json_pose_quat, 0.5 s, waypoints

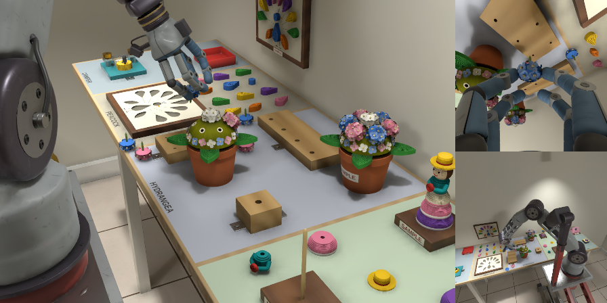R 656 439 151, 43 -21 -88, 60 79 10, 29, tips 18 -23 146, 18 22 146, -18 17 145, -18 -17 146. Base. Camera 304 -577 585, 33 81 -48, 92 -39 -4
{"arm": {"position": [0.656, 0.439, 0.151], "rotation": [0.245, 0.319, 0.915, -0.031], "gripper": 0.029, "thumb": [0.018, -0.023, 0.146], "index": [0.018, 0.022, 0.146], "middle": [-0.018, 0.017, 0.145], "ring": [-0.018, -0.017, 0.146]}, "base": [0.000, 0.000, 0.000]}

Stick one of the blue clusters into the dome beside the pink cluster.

{"arm": {"position": [0.650, 0.328, 0.208], "rotation": [0.081, 0.574, 0.814, -0.014], "gripper": 0.014, "thumb": [0.018, -0.020, 0.145], "index": [0.018, 0.018, 0.146]}}
